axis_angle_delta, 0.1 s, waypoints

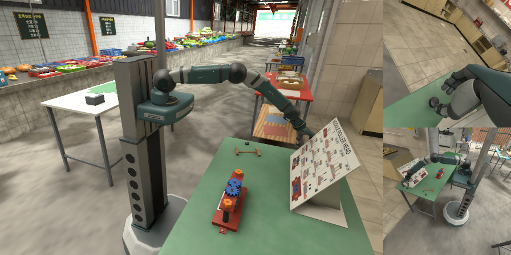R 747 304 54, -1 0 -100, 92 38 -1, 32, tips 15 24 124, 24 70 126, 7 70 126. Base. Camera 590 -863 652, -37 82 -44, 91 41 1

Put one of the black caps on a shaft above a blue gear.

position: 0.0 -0.1 -0.3; rotation: 0.18 -0.47 -0.87 1.0; gripper: 3.2; thumb: -0.1 0.0 0.0; middle: 0.0 0.0 0.0
base: 0.0 0.0 0.0
